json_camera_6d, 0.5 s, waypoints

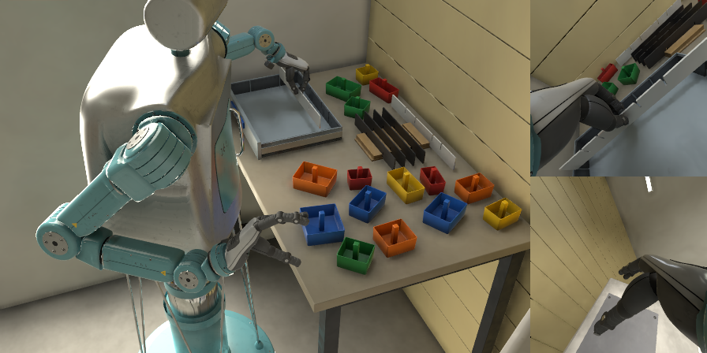R 62 121 1151, 99 12 -3, 7 -77 -63, 96, tips 15 -12 123, 21 106 124, 4 106 125. L 108 -280 1974, 9 80 59, -96 23 -17, 0, tips 15 -40 125, 21 -53 126, 4 -53 126. Base. Camera 1107, -3 -78 -62
{"right": {"position": [0.062, 0.121, 1.151], "rotation": [0.101, -0.623, 0.775, 0.073, -0.773, -0.631], "gripper": 0.096, "thumb": [0.015, -0.012, 0.123], "index": [0.021, 0.106, 0.124], "middle": [0.004, 0.106, 0.125]}, "left": {"position": [0.108, -0.280, 1.974], "rotation": [0.271, 0.554, -0.787, -0.959, 0.231, -0.167], "gripper": 0.000, "thumb": [0.015, -0.040, 0.125], "index": [0.021, -0.053, 0.126], "middle": [0.004, -0.053, 0.126]}, "base": [0.000, 0.000, 0.000]}

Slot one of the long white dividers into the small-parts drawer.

{"right": {"position": [0.062, 0.121, 1.151], "rotation": [0.101, -0.623, 0.775, 0.073, -0.773, -0.631], "gripper": 0.096, "thumb": [0.015, -0.012, 0.123], "index": [0.021, 0.106, 0.124], "middle": [0.004, 0.106, 0.125]}, "left": {"position": [0.108, -0.278, 1.977], "rotation": [0.271, 0.567, -0.778, -0.959, 0.229, -0.167], "gripper": 0.000, "thumb": [0.015, -0.049, 0.122], "index": [0.021, -0.048, 0.123], "middle": [0.004, -0.049, 0.124]}, "base": [0.000, 0.000, 0.000]}
